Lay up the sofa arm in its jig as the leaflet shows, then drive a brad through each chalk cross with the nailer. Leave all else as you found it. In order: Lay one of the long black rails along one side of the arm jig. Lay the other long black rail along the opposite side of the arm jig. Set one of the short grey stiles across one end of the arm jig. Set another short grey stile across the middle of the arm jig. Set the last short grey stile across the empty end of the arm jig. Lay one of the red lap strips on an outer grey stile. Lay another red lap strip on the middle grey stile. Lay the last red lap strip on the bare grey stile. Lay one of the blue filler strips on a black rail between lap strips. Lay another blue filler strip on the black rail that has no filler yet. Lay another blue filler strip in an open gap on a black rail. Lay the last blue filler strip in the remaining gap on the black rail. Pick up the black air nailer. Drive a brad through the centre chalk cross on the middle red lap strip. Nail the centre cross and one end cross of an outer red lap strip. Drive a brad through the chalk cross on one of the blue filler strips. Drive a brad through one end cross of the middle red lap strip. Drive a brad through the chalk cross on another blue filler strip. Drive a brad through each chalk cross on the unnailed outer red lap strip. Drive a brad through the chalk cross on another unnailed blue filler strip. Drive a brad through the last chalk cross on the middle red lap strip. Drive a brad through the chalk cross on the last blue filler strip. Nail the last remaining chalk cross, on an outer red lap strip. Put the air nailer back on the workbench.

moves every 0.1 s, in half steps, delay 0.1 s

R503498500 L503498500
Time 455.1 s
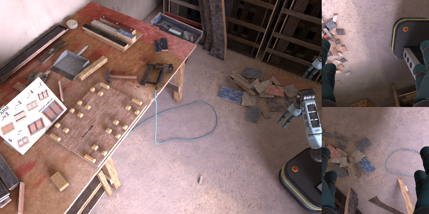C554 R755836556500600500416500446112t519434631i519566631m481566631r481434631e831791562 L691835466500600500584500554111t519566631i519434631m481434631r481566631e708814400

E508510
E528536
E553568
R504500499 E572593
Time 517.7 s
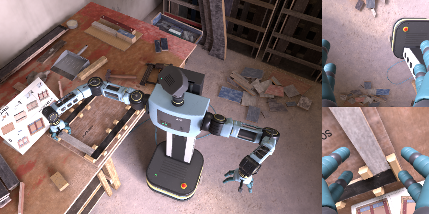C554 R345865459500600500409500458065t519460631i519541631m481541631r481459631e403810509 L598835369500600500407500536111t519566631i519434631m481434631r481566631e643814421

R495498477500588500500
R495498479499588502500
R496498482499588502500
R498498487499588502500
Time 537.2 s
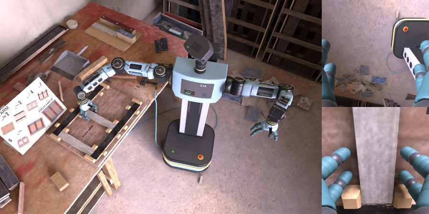C554 R376887513510599494447500415064t518460631i519540631m481543631r481456631e434811554 L647835440500600500403500523111t519566631i519434631m481434631r481566631e683814498

R502454501504500505500m500498501r500501501
R503422500507500510500m500497500r500504500
R502400497509506512500t500499500i500501500m500497500
R502394491508516513500
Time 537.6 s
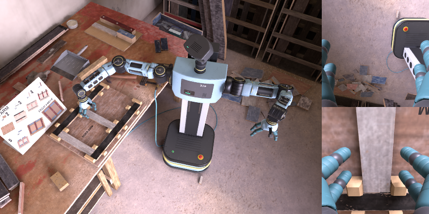C554 R376877513505600497447500415063t518461631i519540631m481541631r481458631e435809558 L647835440500600500403500523111t519566631i519434631m481434631r481566631e683814498

R504410481507534510500
R504438468507554508500
R504464458505570504500
R504484451502582501500
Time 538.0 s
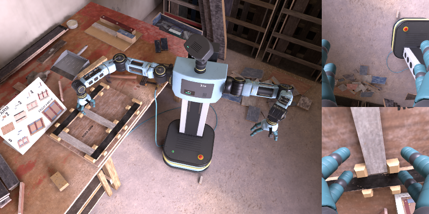C554 R376865509500600500427500431065t518460631i519540631m481541631r481459631e435808557 L647835440500600500403500523111t519566631i519434631m481434631r481566631e683814498

R505494446500586500500
R506498445500590500500
R505498446500590500500
R505498446499590502500
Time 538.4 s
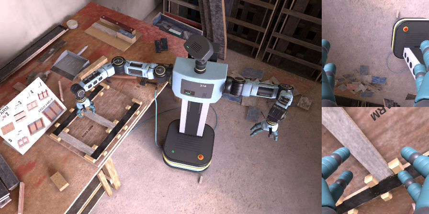C554 R377865500500600500403501474065t518460631i519540631m481541631r481459631e433810551 L647835440500600500403500523111t519566631i519434631m481434631r481566631e683814498

R505498446499590502500
R505498446499590502500
R508498446500590500500
R508498446500592500500
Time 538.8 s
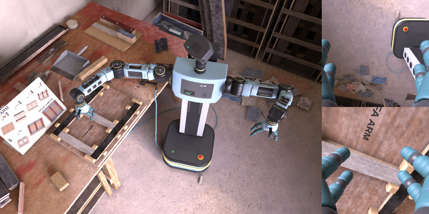C554 R377865491500600500403500525065t518460631i519540631m481541631r481459631e432811544 L647835440500600500403500523111t519566631i519434631m481434631r481566631e683814498

R506498445500592500500
R505500446499592502500
R504498448499588502500
R506498452499582502500e501500456 Le501500498
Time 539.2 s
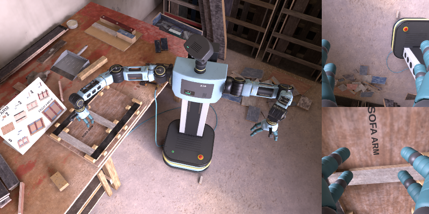C554 R378865482500600500428500570065t518460631i519541631m481541631r481459631e432813536 L647835440500600500403500523111t519566631i519434631m481434631r481566631e683814498

R506498459500570500500
R504498471500552500500
R502498481500534500500
R502498491
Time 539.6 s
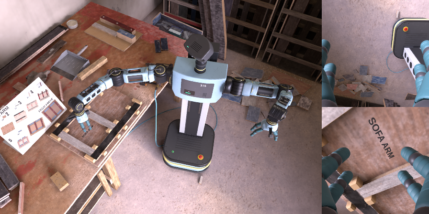C554 R379865476501600500455500589065t518460631i519541631m481541631r481459631e432813531 L647835440500600500403500523111t519566631i519434631m481434631r481566631e683814498

hold
hold
hold
B499500499
B493501490
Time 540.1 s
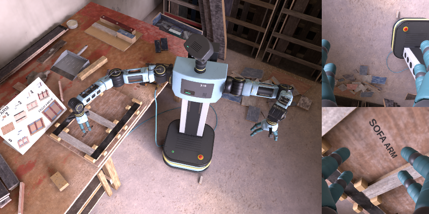C554 R379865475500600500458500591065t518460631i519541631m481541631r481459631e432813530 L647835440500600500403500523111t519566631i519434631m481434631r481566631e683814498

B483502475
R502498507499500502500 B471503458
B462505445
B456506437
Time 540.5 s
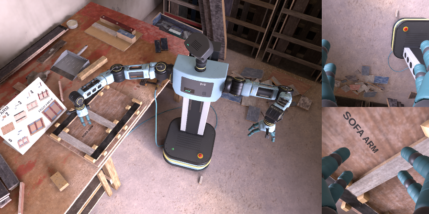C554 R377865500500600500466500594065t518460631i519541631m481541631r481459631e436813557 L641835441500600501405500531111t519566631i519434631m481434631r481566631e682815496

B455506436
B459505441
B466504450
B476503464
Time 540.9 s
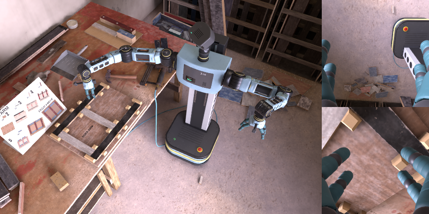C554 R380865553500600500484500599065t518460631i519541631m481541631r481459631e447813595 L629835446500600500412500548111t519566631i519434631m481434631r481566631e679814491

B488502482
B497499492
B501493488
B500486475
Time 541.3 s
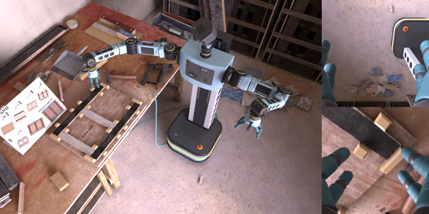C554 R383864568500600500489500599065t518460631i519541631m481541631r481459631e450813604 L625835447500600500415500553111t519566631i519434631m481434631r481566631e676814490

B498480462
B497474452
B497469443
B496465435
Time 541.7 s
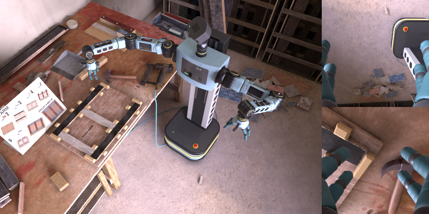C554 R376865597500600500502500600065t518460631i519541631m481541631r481459631e448813628 L602835448500600500422500563111t519566631i519434631m481434631r481566631e656814483

R500500500 B495463429
B495461425
B495460422
B494459422
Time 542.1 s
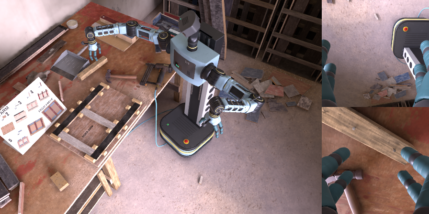C554 R374865650500600500523500597065t518460631i519541631m481541631r481459631e452813666 L562835456500600500438500578111t519566631i519434631m481434631r481566631e622814479

B494460425
B495463429
B496466435
B497470442
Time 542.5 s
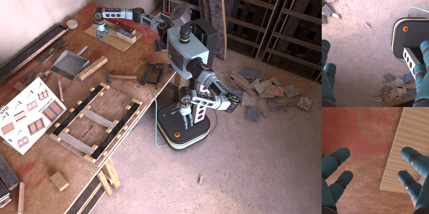C554 R385865705500600500544500590065t518460631i519541631m481541631r481459631e463813702 L525835474500600500457500590111t519566631i519434631m481434631r481566631e590814482

B498475452
B498480462
B499486474
B499493486
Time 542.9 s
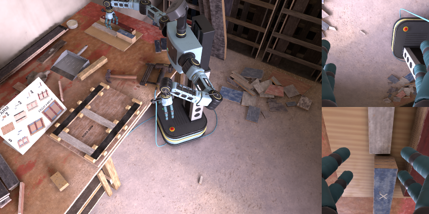C554 R397865736500600500556500583065t518460631i519541631m481541631r481459631e473813720 L505835488500600500470500595111t519566631i519434631m481434631r481566631e572814486

hold
hold
hold
hold
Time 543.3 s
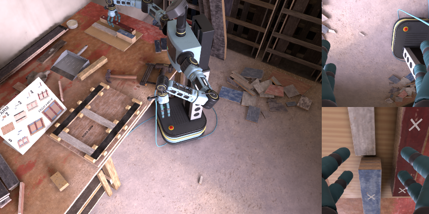C554 R399865738500600500557500582065t518460631i519541631m481541631r481459631e474813721 L503835489500600500471500596111t519566631i519434631m481434631r481566631e571814487

hold
hold
hold
hold
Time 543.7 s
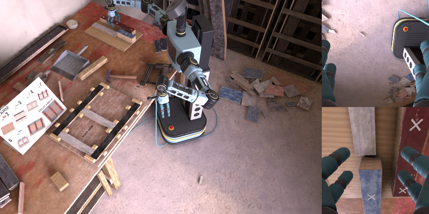C554 R399865739500600500557500582065t518460631i519541631m481541631r481459631e474813721 L503835489500600500471500596111t519566631i519434631m481434631r481566631e571814487

R491500499502500504500
R476506499505498507500
R454516500507496512500
R439528500510496513500
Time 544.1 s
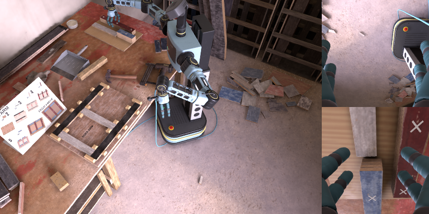C554 R397865739498600501557500582065t518460631i519541631m481541631r481459631e472813719 L503835489500600500471500596111t519566631i519434631m481434631r481566631e571814487

R448556500509496511500
R465582500506498508500
R485596500
R496594502
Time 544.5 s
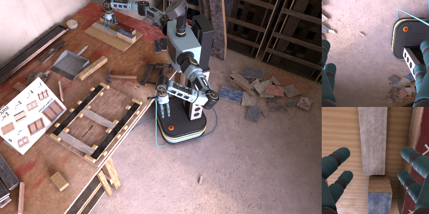C554 R389875739493600505555500583065t518460631i519541631m481541631r481459631e466817714 L503835489500600500471500596111t519566631i519434631m481434631r481566631e571814487

R500576500
R502556499
R502532499501500502500
hold
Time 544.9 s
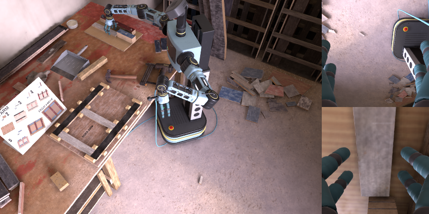C554 R388888739492600505555500583065t518460631i519541631m481541631r481459631e465821712 L503835489500600500471500596111t519566631i519434631m481434631r481566631e571814487

hold
Rt500506500i500494500m500494500r500506500
Rt500512500i500488500m500487500r500512500
R502500499t500512500i500488500r500512500
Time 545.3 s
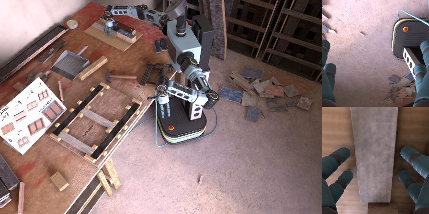C554 R388889739491599506555500583059t518463631i519538631m481538631r481462631e465822712 L503835489500600500471500596111t519566631i519434631m481434631r481566631e571814487

Rt500507500i500489500m500489500r500512500
Rt500506498i500491498m500491498r500509498
Rt500520493i500470489m500470490r500529490
Rt500533486i500453476m500453476r500546477
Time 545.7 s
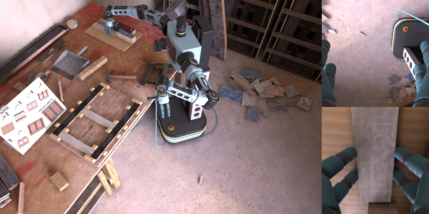C554 R388889739491599506555500583045t518470631i519531631m481531631r481470631e465822712 L503835489500600500471500596111t519566631i519434631m481434631r481566631e571814487

Rt500535484i500450471m500450472r500549473
Rm500450471
Ri500450470r500547473
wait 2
R500486500
R500470500
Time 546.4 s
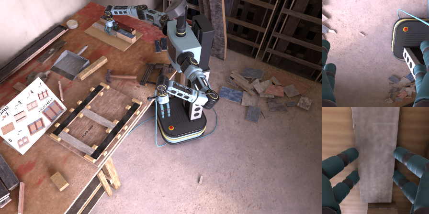C554 R388889739492599506555500583043t518472630i519530631m481530631r481471630e465822712 L503835489500600500471500596111t519566631i519434631m481434631r481566631e571814487

R502438499
R504410498
R505390496501498502500
R507388491501494502500
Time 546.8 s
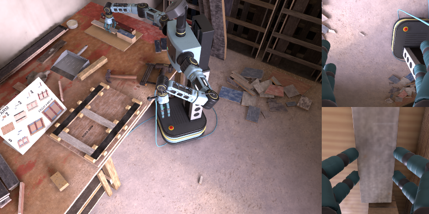C554 R388877739491599506555500583043t518472630i519530631m481530631r481471630e467818715 L503835489500600500471500596111t519566631i519434631m481434631r481566631e571814487

R511412469500482500500
R517442447500468500500
R521470437500450500500
R520486439500438500500
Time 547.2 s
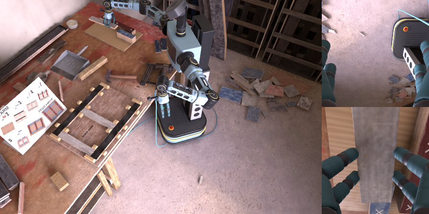C554 R390865732490599505542500591043t518472630i519530631m481530631r481471630e471814719 L503835489500600500471500596111t519566631i519434631m481434631r481566631e571814487

R516494456500430500500
R509498476500428500500
R504500490500428500500e502494504
R503500497498428501500
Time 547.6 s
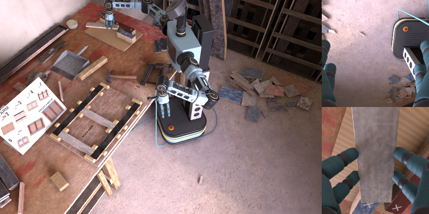C554 R392865727489599501504500600043t518472630i519530631m481530631r481471630e474814721 L503835489500600500471500596111t519566631i519434631m481434631r481566631e571814487

R504498498498428501500
R504498498498426501500
R504498498500426500500
R501498497500428500500
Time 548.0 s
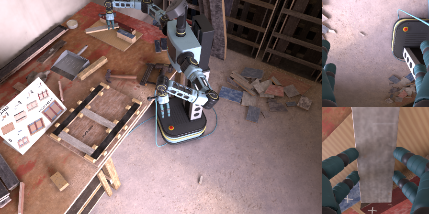C554 R392865726490599496463501593043t518472630i519530631m481530631r481471630e473813720 L503835489500600500471500596111t519566631i519434631m481434631r481566631e571814487

R501498497501428502500
R503498497501428502500
R503498497501428502500
R503496497500428500500
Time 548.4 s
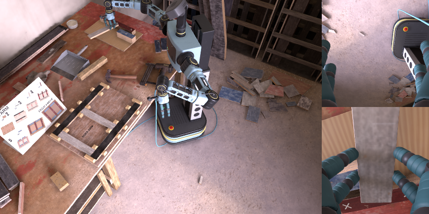C554 R392865726492599492429500570043t518472630i519530631m481530631r481471630e472814719 L503835489500600500471500596111t519566631i519434631m481434631r481566631e571814487

R502496495500426500500t500533486
R501498493498426501500
R503498492498426501500
R503498492500428500500
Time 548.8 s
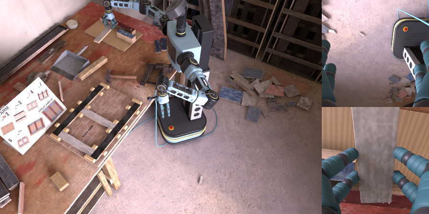C554 R392865725496599490406500535043t518472630i519530631m481530631r481471630e469814717 L503835489500600500471500596111t519566631i519434631m481434631r481566631e571814487

R505498491500428500500
R505498491500428500500
R503498492500432500500e486492488
R503498492500438500500
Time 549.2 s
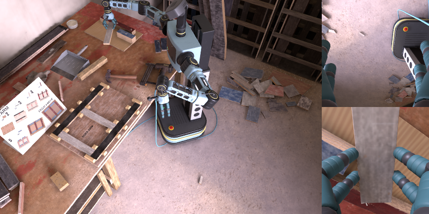C554 R392865724501599489400500495043t518472630i519530631m481530631r481471630e467814715 L503835489500600500471500596111t519566631i519434631m481434631r481566631e571814487

R504496494500452500500
R505496496498466501500
R504496498498480501500
hold
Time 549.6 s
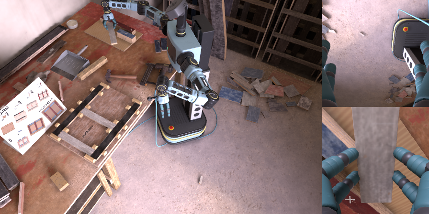C554 R393865723503599489404500472043t518472630i519530631m481530631r481471630e466814715 L503835489500600500471500596111t519566631i519434631m481434631r481566631e571814487

R502498499
hold
hold
B500501503
B499506511
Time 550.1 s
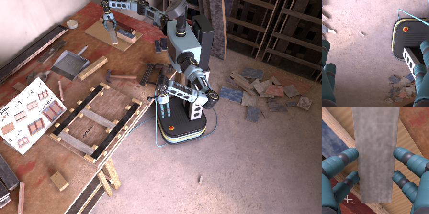C554 R392865723503599489404500471043t518472630i519530631m481530631r481471630e466814714 L503835489500600500471500596111t519566631i519434631m481434631r481566631e572814487

B499512523
B498518535
B497523546
B496527556
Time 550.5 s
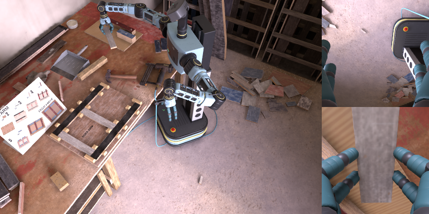C554 R385865701505599489408500462043t518472630i519530631m481530631r481471630e459814699 L518835479500600500461500592111t519566631i519434631m481434631r481566631e587814483

B496531564
B495534570
B495537574
B494538577
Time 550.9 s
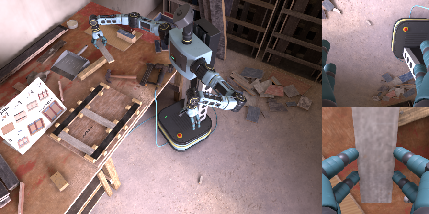C554 R377865652507599491418500443043t518472630i519530631m481530631r481471630e450814667 L553835463500600500443500582111t519566631i519434631m481434631r481566631e619814481

B494538578
B494537576
B495535572
B495533566
